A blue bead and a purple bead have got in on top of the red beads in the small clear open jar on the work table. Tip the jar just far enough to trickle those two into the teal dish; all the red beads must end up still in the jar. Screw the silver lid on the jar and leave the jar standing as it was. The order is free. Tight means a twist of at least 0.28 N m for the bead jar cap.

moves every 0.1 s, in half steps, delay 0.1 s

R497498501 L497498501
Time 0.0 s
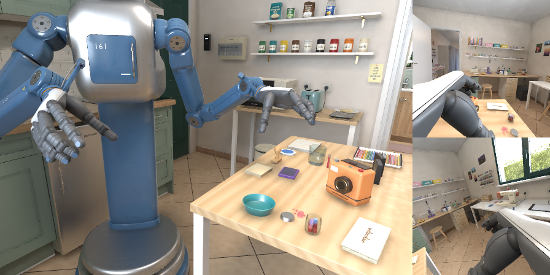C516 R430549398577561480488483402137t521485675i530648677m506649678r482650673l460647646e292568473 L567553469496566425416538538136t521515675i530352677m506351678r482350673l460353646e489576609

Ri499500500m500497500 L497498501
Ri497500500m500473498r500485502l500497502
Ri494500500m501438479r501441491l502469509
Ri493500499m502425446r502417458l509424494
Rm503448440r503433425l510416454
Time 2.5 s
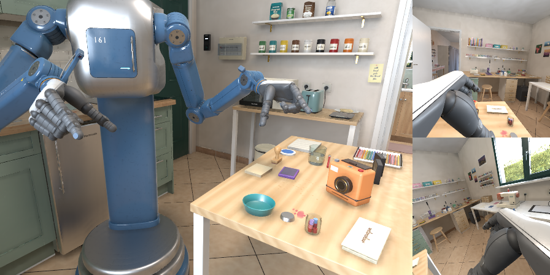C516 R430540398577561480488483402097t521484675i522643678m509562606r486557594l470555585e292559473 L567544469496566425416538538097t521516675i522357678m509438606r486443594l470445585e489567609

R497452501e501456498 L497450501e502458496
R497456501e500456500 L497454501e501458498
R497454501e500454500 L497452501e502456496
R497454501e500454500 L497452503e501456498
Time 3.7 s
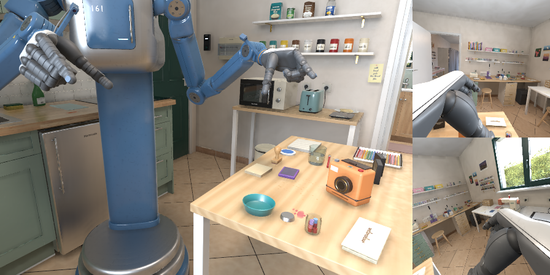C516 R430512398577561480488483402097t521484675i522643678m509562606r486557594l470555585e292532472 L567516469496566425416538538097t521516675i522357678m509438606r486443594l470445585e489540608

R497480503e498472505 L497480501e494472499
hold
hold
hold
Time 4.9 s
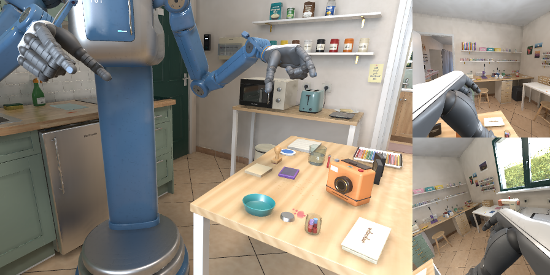C516 R430509398577561480488483402082t522494677i521634678m509562606r486557594l470555585e292528473 L567519463491571430424540551082t522506677i521366678m509438606r486443594l470445585e502530611

Rt500510500i500490500 L503542444514532484500t500489500i500510500
Rt500511500i500490500 L503544444515532482500t500489500i500510500
Rt500511500i500490500 L503544444515532482500t500490500i500510500
Rt500511500i500490500 L502544442514532484500t500490500i500510500
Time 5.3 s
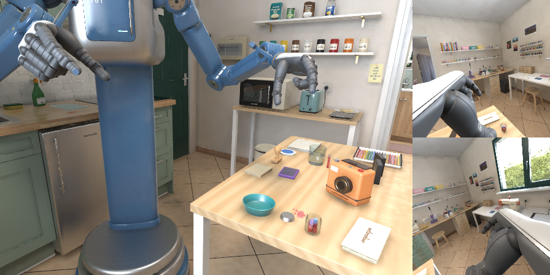C516 R430509398577561480488483402065t522506677i521622678m509562606r486557594l470555585e292528473 L568527453485578439439541568064t522493677i521378678m509438606r486443594l470445585e519523610

Rt500510500i500489500 L502542442514532484500t500490500i500511500
Rt500510500i500495500 L502542442514532484500t500490500i500505500
Rt500510500i500495500 L502542442514532484500t500490500i500505500
Rt500501500i500496500 L500544441514534484500t500499500i500504500
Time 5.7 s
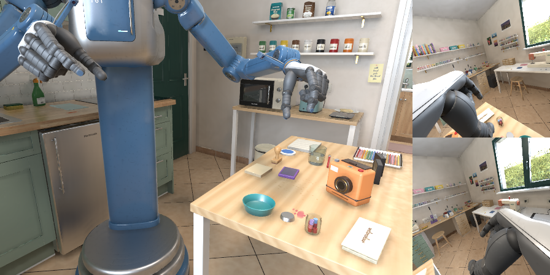C516 R430509398577561480488483402044t522521677i522610678m509562606r486557594l470555585e292528474 L569539440481586453463538585044t522479677i522390678m509438606r486443594l470445585e545507600

Rt500510499i501484498m500500497r499501497l500501497 L500544441514532484500t500490499i501516498m500500497r499499497l500499497
Rt500501500i500498500m500501500r499501500l500500499 L500544441514532484500t500499500i500502500m500499500r499500500l500500499
Rt500503500i500499500m500500501 L499542443514532484500t500498500i499500500m500500501r500500501l500500501e559468408
Rt500498500i499506500l500500502 L500538447512530483500i499494500e547474409
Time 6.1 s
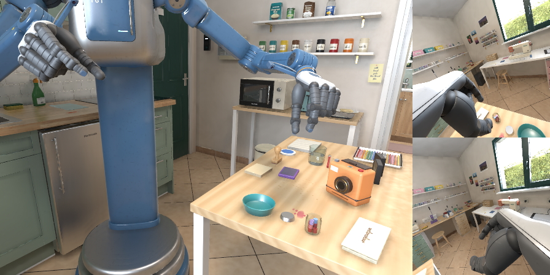C516 R430509398577561480488483402034t522527677i522602678m509562605r486557593l470556583e292528474 L570549429481592467488531594034t522473677i522398678m509438605r486443593l470444584e560497583

Ri499503500 L498536451511528485500e539474412
L499534453510526487500i500498500e528484414
L499536453508526486500
L499536453508526486500e491540413
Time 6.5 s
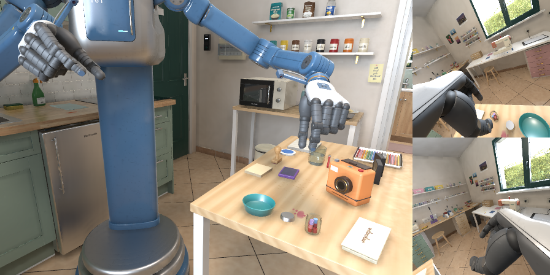C516 R430509398577561480488483402036t522526677i521606678m509562606r485558594l469556585e291528474 L570558419484596479510523597036t522473677i522394678m509438606r486443594l470444585e566494566

L497538453508526486500e473564404
L498540451510528487500e459572396
L497546448511530485500e455566385
L497548444511532485500e462542380
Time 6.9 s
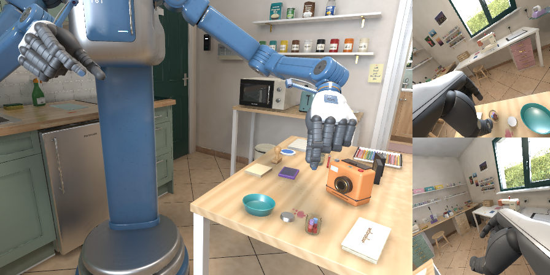C516 R430509398577561480488483402037t522526676i521606678m509562606r485558594l469556585e292528474 L571567410489599489530514594036t522473677i522394678m509438606r486443594l470444585e560507547

L494554445512532483500
L498556446511534485500
L497562457508532488500
L500566467504530491500
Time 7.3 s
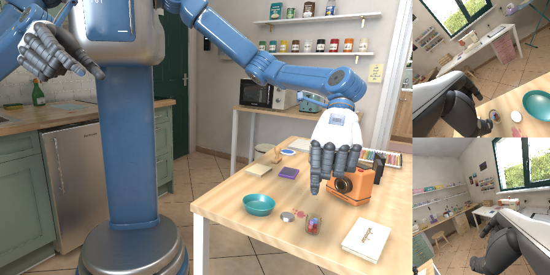C516 R430509398577561480488483402037t522526676i521606678m509562606r485558594l469556585e292528474 L572580399497600499552503585036t522473677i522394678m509438606r486443594l470444585e554509523

L498564479501526494500
L499556487499520497500
L498534495499512497500
L498514499
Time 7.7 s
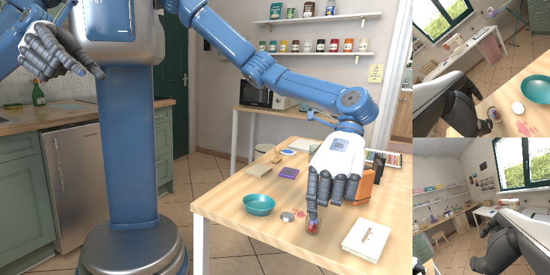C516 R430509398577561480488483402037t522526676i521606678m509562606r485558594l469556585e292528474 L572593395499600500566501575036t522473677i522394678m509438606r486443594l470444585e548510510

hold
L498496504498500499500
hold
L497496501
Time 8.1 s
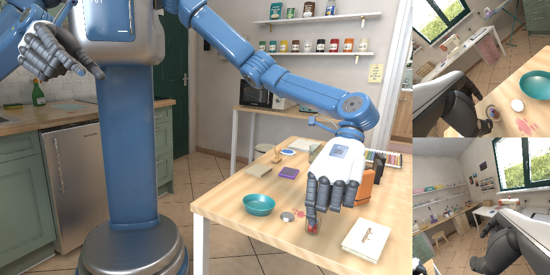C516 R430509398577561480488483402037t522526676i521606678m509562606r485558594l469556585e291528474 L572594395500600500567500574036t522473677i522394678m509438606r486443594l470444585e548510510

hold
hold
R497496503 L497494503
R494494504 L494492504
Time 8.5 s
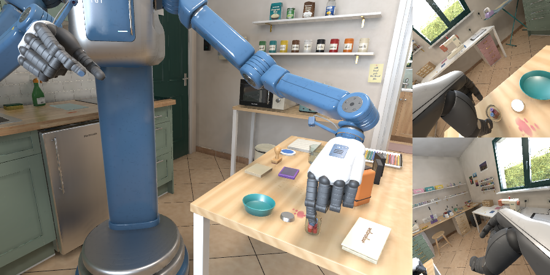C516 R430509398577561480488483402037t522526676i521606678m509562606r485558594l469556585e291528474 L572594395500600500567500574036t522473677i522394678m509438606r486443594l470444585e548510510

L496492505
L497494503
hold
hold
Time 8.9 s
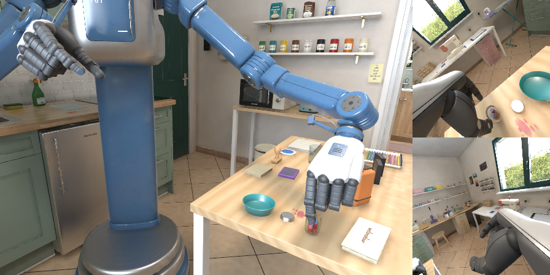C516 R430508398577561480488483402037t522526676i521606678m509562606r485558594l469556585e291528474 L572593395500600500567500574036t522473677i522394678m509438606r486443594l470444585e549510511

L494506513500496500500t500496500i500502500
L490514522500490500500
R498498504 L490526522t500486498i501512498m500500497r500500497l501500497
L494528513500496500500t500499500i500502500m500499500r499500500l501500500
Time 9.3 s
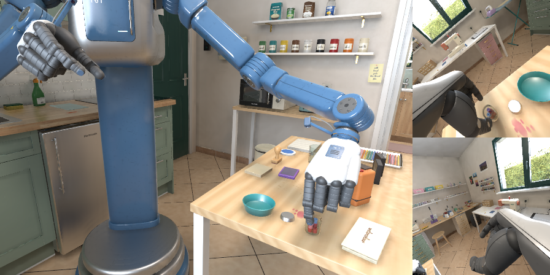C516 R430508398577561480488483402037t522526676i521606678m509562606r485558594l469556585e291528474 L571596398500600500564500577028t522467676i522398677m509439605r486443593l470444584e549512515

L496526505t500496500i500504500m500499500r499500500l501500500
L497520501t500505501i499497501m500500502r500500501l500500501
L496510498
hold
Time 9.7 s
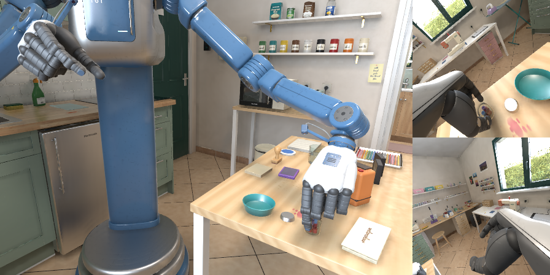C516 R430509398577561480488483402037t522526676i521606678m509562606r485558594l469556585e291528474 L571601398499600500563500577028t522468677i522399678m509438606r486443593l470444584e547513514

L498496504
hold
hold
hold
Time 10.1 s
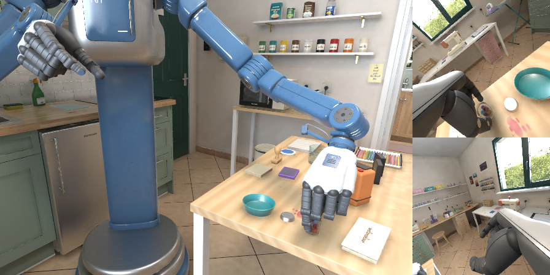C516 R430508398577561480488483402037t522526676i521606678m509562606r485558594l469556585e291528474 L571601398500600500563500577029t522469677i522398678m509438606r486443593l470444584e547513514

Lt500497500i500501500
Lt500494500i500505500
hold
Lt500495500i500505500
Lt499496500i499505500
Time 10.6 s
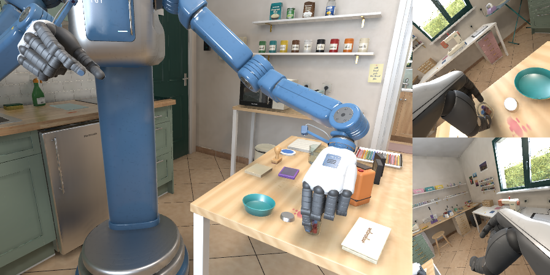C516 R430508398577561480488483402037t522526676i521606678m509562606r485558594l469556585e291528474 L571601398500600500563500577022t522463677i522402678m509438606r486443593l470444584e547513514

Lt499496500i499505500
Lt500495500i500505500
Lt500499500i500502500
Lt501496499i501505499m500500499
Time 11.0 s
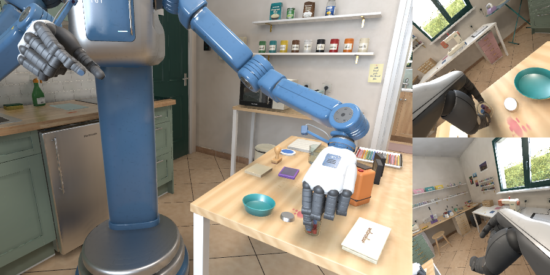C516 R430508398577561480488483402037t522526676i521606678m509562606r485558594l469556585e291528474 L571601398500600500563500577016t521460677i521406679m509438606r486443593l470444584e547513514

Lt501491497i501510497m500500496r500499496l500499497
Lt501487496i502513496m500501495r500500496l501499496
Lt501488497m500500495r500500496
Lt501487497m500500495r500500496l501499497
Lm500500495r500500496l501499497
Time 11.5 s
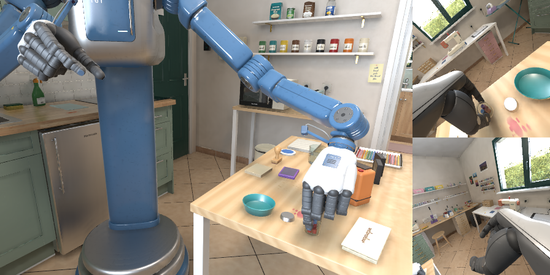C516 R430508398577561480488483402037t522526676i521606678m509562606r485558594l469556585e291528474 L571601398500600500563500577014t522459676i522408678m509439600r486443589l470443580e547513514

Lm500500496r500499496l500499497
Lm500500496r500499496l500499497
L497496501500482500500m500500496r500499496l500499497
L497494501500454500500m500500496r499499496l500499497e491528549
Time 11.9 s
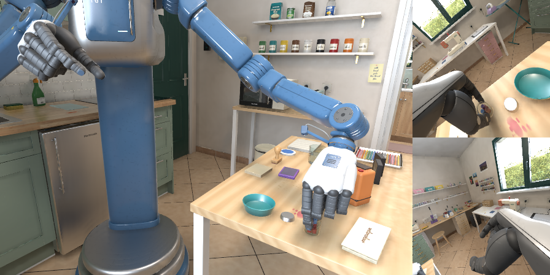C516 R430508398577561480488483402037t522526676i521606678m509562606r485558594l469556585e291528474 L571601398500600500563500577014t522459676i522408678m509438595r486442584l470442577e547513514

L497494503500430500500e468558567
L496494505498424499500t501488497i501512497m500498498r499498498l500499498e440578561
L498496504499424497500e433572547
L499496502499426497500
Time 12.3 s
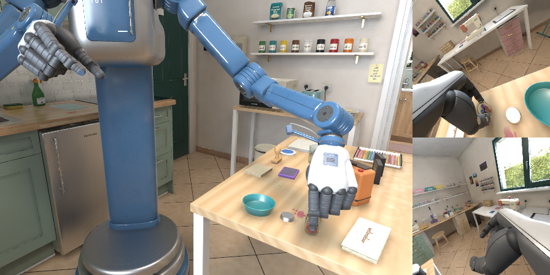C516 R430508398577561480488483402037t522526676i521606678m509562606r485558594l469556585e291528474 L570601398499600500522500598015t522459676i522408678m509437590r486441580l469440573e538526528

L500496500500426496500m500499499r500498499
L497498501502426496500
L497498501501424498500e419552490
L497496501500420496500
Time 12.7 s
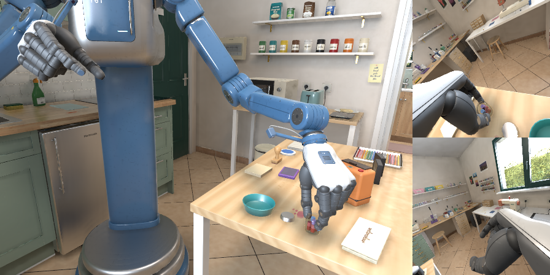C516 R430508398577561480488483402037t522526676i521606678m509562606r485558594l469556585e291528474 L571601398499600500477499597016t522459676i522408678m509436589r486439580l469440573e531533532

L497496503502416496500
L496496500502412495500
L496498498504404495500
L494500499504414495500
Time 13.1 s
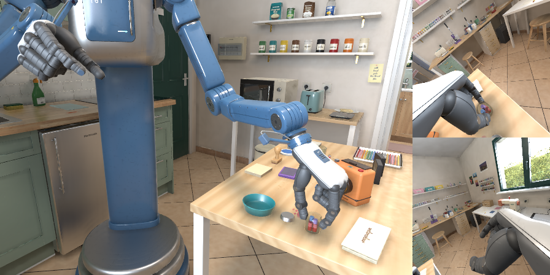C516 R430508398577561480488483402037t522526676i521606678m509562606r485558594l469556585e292528474 L571601398498600499423499563016t522459676i522408678m509436589r486439580l469440573e506544522

L496498498504448495500
hold
L499496502
L497496503501500498500
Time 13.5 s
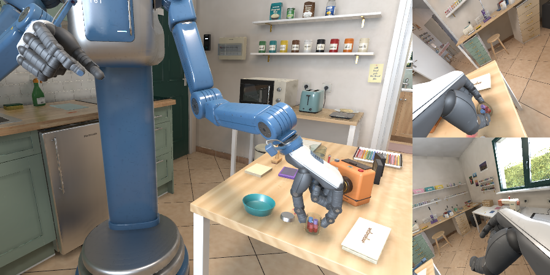C516 R430508398577561480488483402037t522526676i521606678m509562606r485558594l469556585e292528474 L571601398500600500407500536016t522459676i522408678m509436589r486439580l469440573e499544514

hold
hold
hold
hold
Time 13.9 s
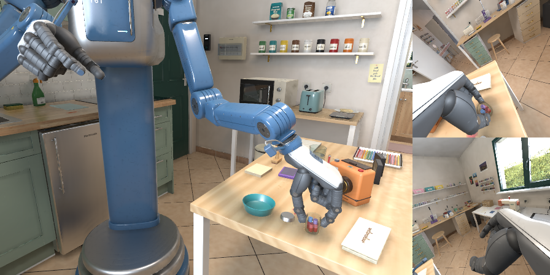C516 R430508398577561480488483402037t522526676i521606678m509562606r485558594l469556585e291528474 L571601398500600500407500536016t522459676i522408678m509436589r486439580l469440573e499544514

L500498504
hold
L500498504
hold
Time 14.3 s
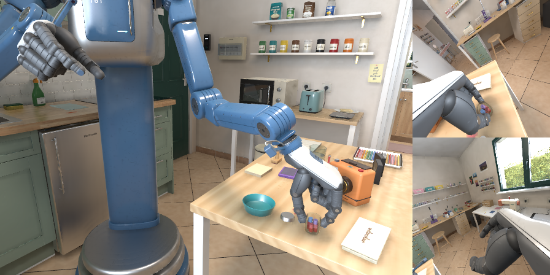C516 R430508398577561480488483402037t522526676i521606678m509562606r485558594l469556585e292528474 L571601398500600500407500536016t522459676i522408678m509436589r486439580l469440573e499544515

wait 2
L499496502t500493498i501507498
Lt500499500i500501500
Lt500501500i500499500
hold
Lt500501500i500499500
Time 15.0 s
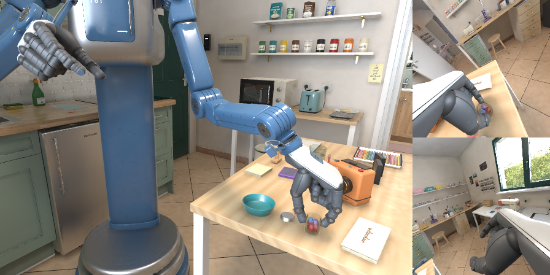C516 R430508398577561480488483402037t522526676i521606678m509562606r485558594l469556585e292528474 L571601398500600500407500536018t521460677i521406678m509436589r486439580l469440573e499544515

hold
Lt500504500i500496500
Lt500508500i500492500m500500503r500500504l500500503
Lt500508500m500503510r500504508l501503507
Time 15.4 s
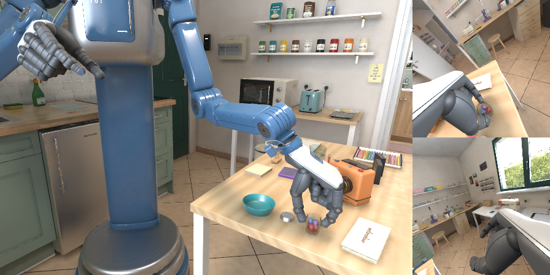C516 R430508398577561480488483402037t522526676i521606678m509562606r485558594l469556585e292528474 L571601398500600500407500536022t521463677i521403678m509436589r486439580l469440573e499544515

Lm500502512r500502505l502505506
Li500498500m499501510r500504506l501502506
Lt500501500i500499500m499500506r500503505
Lm500500503l500499504
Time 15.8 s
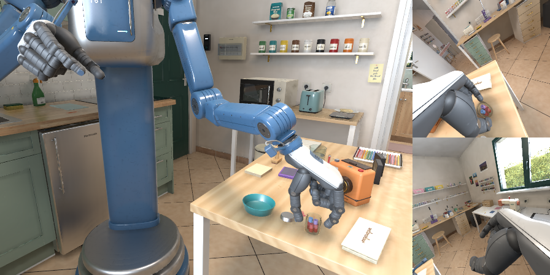C516 R430508398577561480488483402037t522526676i521606678m509562606r485558594l469556585e292528474 L571601398500600500407500536031t521469677i521397678m509438602r486443588l470444581e499544515

Lm500500502r500500503
L499498502497504501500r500499502l500501502
L500498504491510505500r500499502l501501501
L501498507486518507500
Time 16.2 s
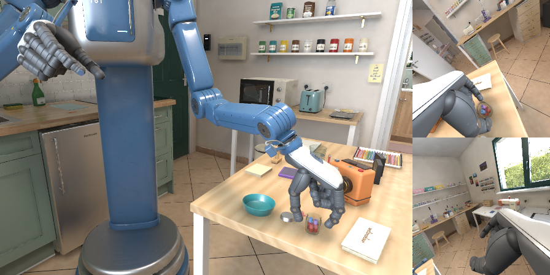C516 R430508398577561480488483402037t522526676i521606678m509562606r485558594l469556585e292528474 L571601398500600499407500538031t521470677i521396678m509439605r486444593l469444584e500545516

L503496508482522510500m500499501r500499501
L503498508480526511500
L504498506476526513500
L503500508478526514500
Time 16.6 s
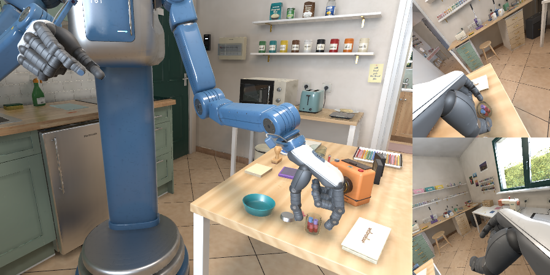C516 R430508398577561480488483402037t522526676i521606678m509562606r485558594l469556585e292528474 L571602399492599488415499552031t521470677i521396678m509438605r486443594l470444584e504545526

L504498506478526514500
L505498504477528516500
L506498505479528517500
L506498505480528520500
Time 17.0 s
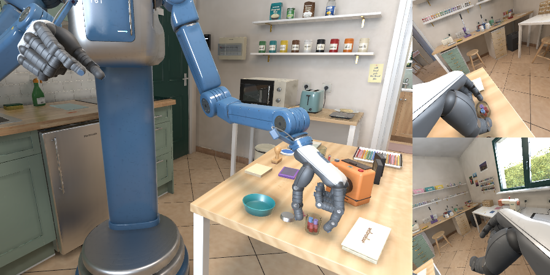C516 R430508398577561480488483402037t522526676i521606678m509562606r485558594l469556585e292528474 L571602398479595478426499567031t521470677i521396678m509438605r486443594l470444584e513543534

L504498506482526520500
L506500505482526520500
L507498503482526520500
L507498503484526521500
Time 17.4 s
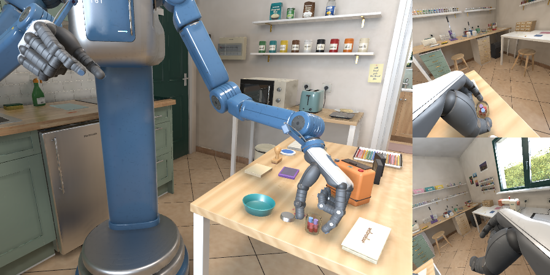C516 R430508398577561480488483402037t522526676i521606678m509562606r485558594l469556585e292528474 L572602399462589473440499580031t521470677i521396678m509438605r486443594l470444584e523538536

L505498502487526520500
L504498500487524518500
L504498500490520517500
L502498501492514514500
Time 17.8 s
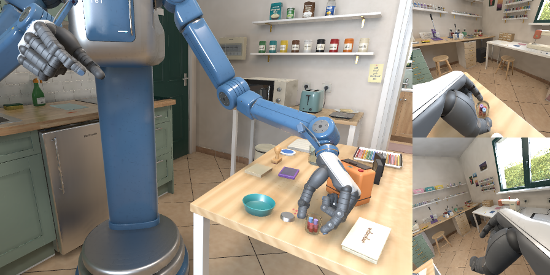C516 R430508398577561480488483402037t522526676i521606678m509562606r485558594l469556585e291528474 L572602399446580473455500589031t521470677i521396678m509438605r486443594l470444584e529534528

L499496502497508507500
hold
hold
hold
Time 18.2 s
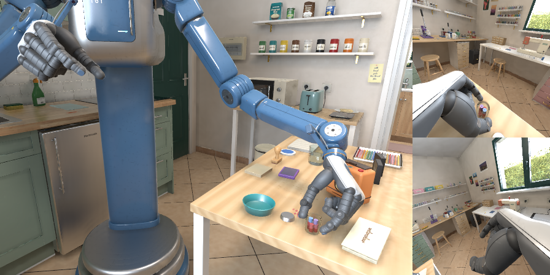C516 R430508398577561480488483402037t522526676i521606678m509562606r485558594l469556585e291528474 L572602399441577475460500592031t521470677i521396678m509438605r486443594l470444584e530532525

hold
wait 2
L496496500
L496496500
hold
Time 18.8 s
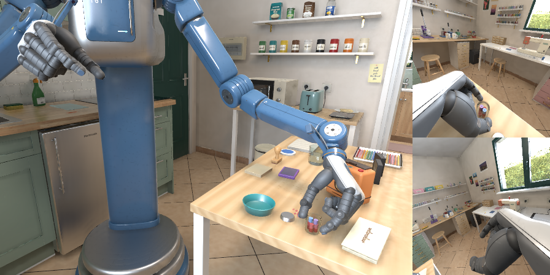C516 R430508398577561480488483402037t522526676i521606678m509562606r485558594l469556585e291528474 L572602399441577475460500592031t521470677i521396678m509438605r486443594l470444584e530532525

hold
L502496505t500497500i500503500
L504498506497498501500t500495500i500505500
L504498506
Lt500496500i499505500
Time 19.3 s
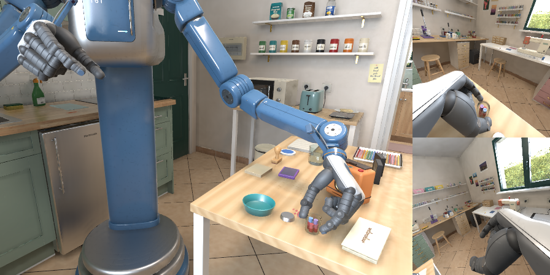C516 R430508398577561480488483402037t522526676i521606678m509562606r485558594l469556585e291528474 L573602399441576473459500591026t521466677i522400678m509438605r486443594l470444584e530532526

Lt500496500i499505500
Li500505500
Lt500496500i500506500
Lt500496500i500506500
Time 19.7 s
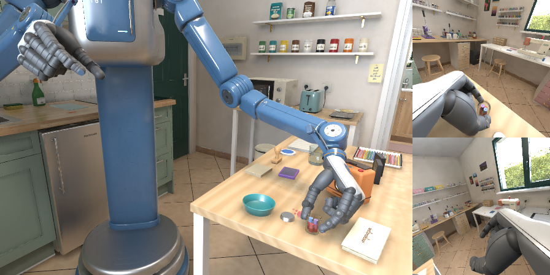C516 R430508398577561480488483402037t522526676i521606678m509562606r485558594l469556585e291528474 L573602399441576473459500591019t521462677i521405678m509438605r486443594l470444584e530532526

Lt500496500i500506500
Lt500497499i500505499
Lt501489497i502512496m500500496r500499497l500500497
L497496503t502482495i503518494r500500496l501500496
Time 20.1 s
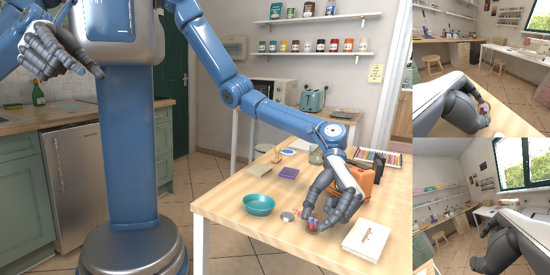C516 R430508398577561480488483402037t522526676i521606678m509562606r485558594l469556585e291528474 L573602399441576473459500591016t521461677i522409678m509438604r486443593l470444584e530532526

Lt502480494i503518494m500500495r500500496
Lt502479494i503518494m500500495r500500496l501499496
Lr500500496
Lt501481495i502519494m500500496r500499496l500499497
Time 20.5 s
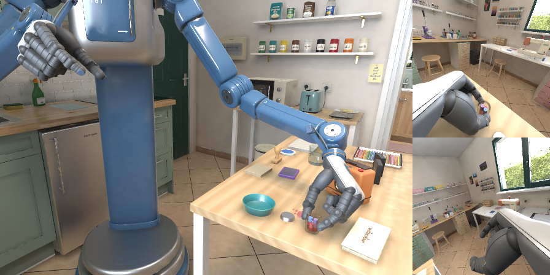C516 R430508398577561480488483402037t522526676i521606678m509562606r485558594l469556585e291528474 L573602399441576473459500591015t522459676i522409678m509438599r486443588l470444579e530533526

L499492502501500498500m500500496r500499496l500499497
L497472501503500497500
L495450502508502493500t502480495m500500496r499499496l500499497
L489448504513504486500
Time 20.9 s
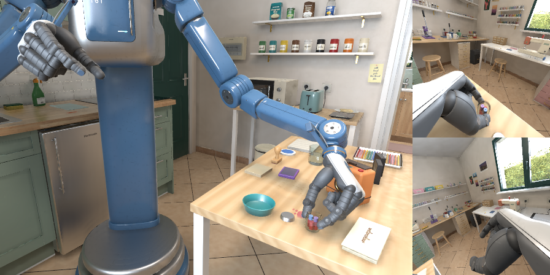C516 R430508398577561480488483402037t522526676i521606678m509562606r485558594l469556585e291528474 L573600399442577474459499591015t521459676i521409678m509438594r486442584l470442575e530533527

L486460507521508479500m500499496r499499497l500499498
L480474511524510476500
L480476511525514474500m500499498r500498498l500499499
L475482513525516474500
